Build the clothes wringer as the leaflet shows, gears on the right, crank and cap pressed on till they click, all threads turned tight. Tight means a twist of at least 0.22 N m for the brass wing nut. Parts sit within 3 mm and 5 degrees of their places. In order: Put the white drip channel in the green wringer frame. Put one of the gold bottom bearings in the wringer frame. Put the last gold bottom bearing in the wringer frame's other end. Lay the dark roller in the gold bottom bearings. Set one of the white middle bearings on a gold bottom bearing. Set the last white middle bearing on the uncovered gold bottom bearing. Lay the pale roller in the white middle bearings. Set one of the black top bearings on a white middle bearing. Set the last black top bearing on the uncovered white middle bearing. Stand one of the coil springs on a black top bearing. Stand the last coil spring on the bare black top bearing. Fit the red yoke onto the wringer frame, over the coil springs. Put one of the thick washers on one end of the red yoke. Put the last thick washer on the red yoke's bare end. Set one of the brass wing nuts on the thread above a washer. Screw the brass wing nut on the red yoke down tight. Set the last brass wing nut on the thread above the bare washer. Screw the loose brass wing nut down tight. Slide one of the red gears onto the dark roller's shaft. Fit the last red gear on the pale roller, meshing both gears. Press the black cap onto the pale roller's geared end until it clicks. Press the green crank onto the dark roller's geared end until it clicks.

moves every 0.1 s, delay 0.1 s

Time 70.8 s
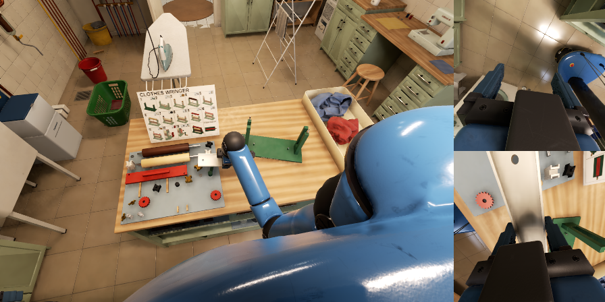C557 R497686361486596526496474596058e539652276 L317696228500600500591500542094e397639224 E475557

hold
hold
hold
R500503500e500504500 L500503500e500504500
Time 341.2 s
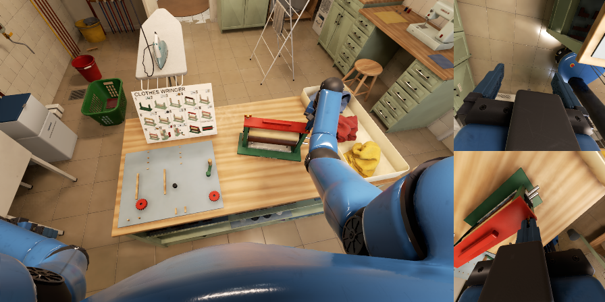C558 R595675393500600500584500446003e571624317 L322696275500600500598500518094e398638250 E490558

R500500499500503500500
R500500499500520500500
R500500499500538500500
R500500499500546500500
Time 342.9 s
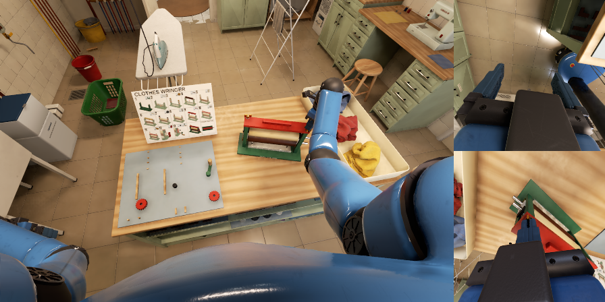C558 R595675393499600500427500432003e571624317 L322696275500600500598500518094e398638250 E490558

hold
hold
hold
hold
hold
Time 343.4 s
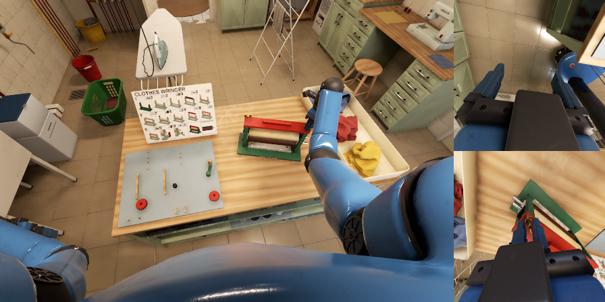C558 R595674393499600500426500433016e571624317 L322696275500600500598500518094e398638250 E490558

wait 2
R496488498501497500540
R491477495502494500540
R483481490503490499540
R475491486505485498540
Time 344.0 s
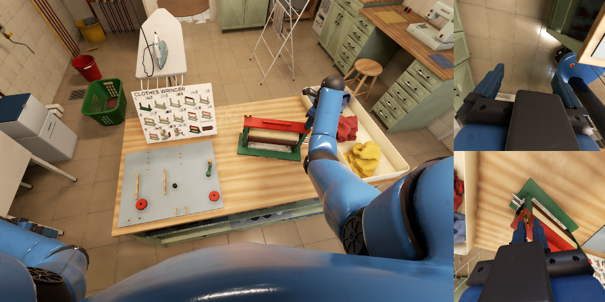C558 R593669392499600502429501429016e569626316 L322696275500600500598500518094e398638250 E490558

R471495485506483498540
R471496484506482499537
R471496485506482499500
R472496485505483499500
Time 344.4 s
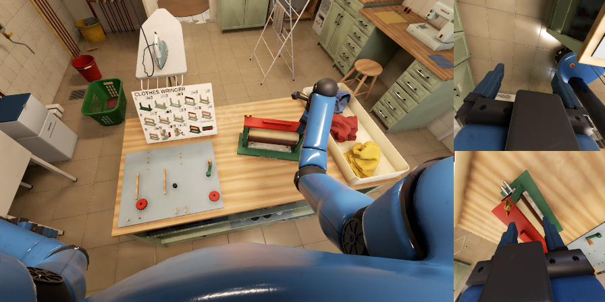C558 R581666386501599511449510415056e563635306 L322696275500600500598500518094e398638251 E490558

R471496485505483499500
R471495486506483499500
R471495486506483498500
R471495485506482498500
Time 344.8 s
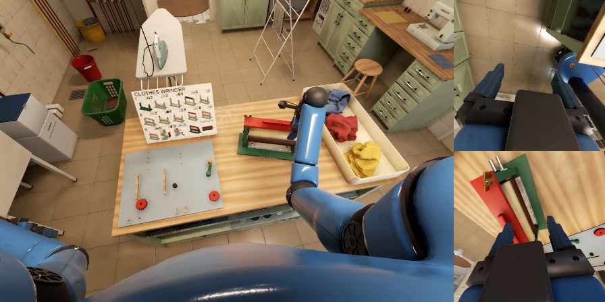C558 R568664379499598520474519405066e557642296 L322696275500600500598500518094e398638250 E490558

R471495485506482499500
R471495485505483499500
R471495485505483499500
R471495485506483499500
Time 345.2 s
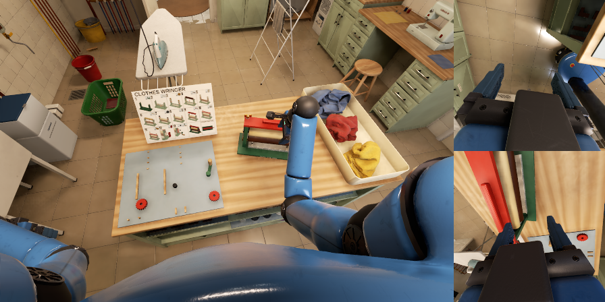C558 R555662372495596528501528404066e553646287 L322696275500600500598500518094e398638251 E490558

R471496485506483499500
R471495485506483499500
R471495485506483498500
R470495484506482498500
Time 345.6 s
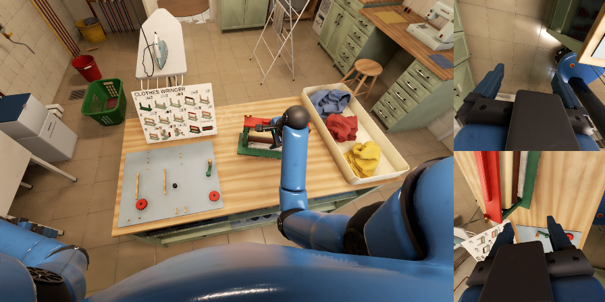C558 R542660365488593535526537411066e550649278 L322696275500600500598500518094e398638250 E490558

R470495484506482499500
R471495485506483499500
R471495485506483499500
R470494484506483499500
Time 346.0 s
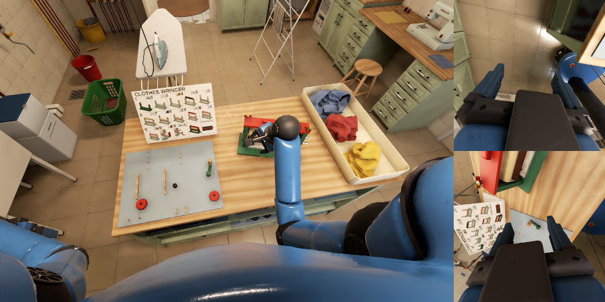C558 R529657358481590540550544425066e548651270 L322696275500600500598500518094e398638251 E490558

R470495484505483499500
R470495484505482499500
R470496484506482499500
R469497485507483499500
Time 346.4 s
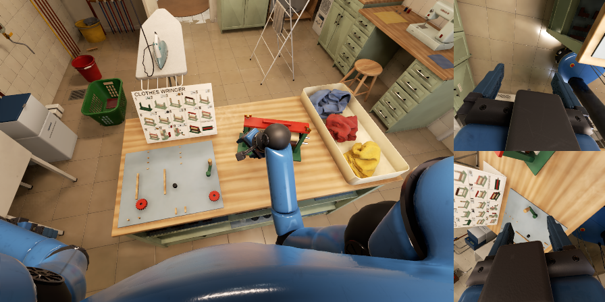C558 R515655351472587541569548446066e548652265 L322696275500600500598500518094e398638251 E490558

R468498486507483499500
R468499486506483498500
R468501487506483498500
R467502488507483499500
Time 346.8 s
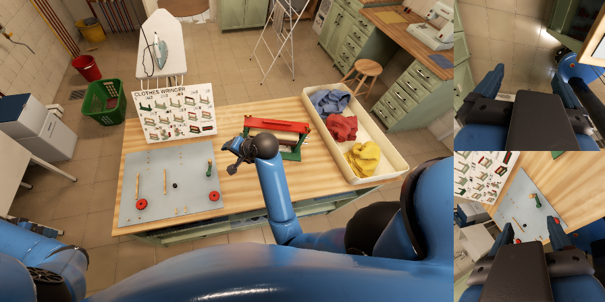C558 R501654345463583541581550471066e548652261 L322696275500600500598500518094e398638251 E490558

R466503489508483499500
R465504489508483499500
R465506490508483499500
R465507491508483499500
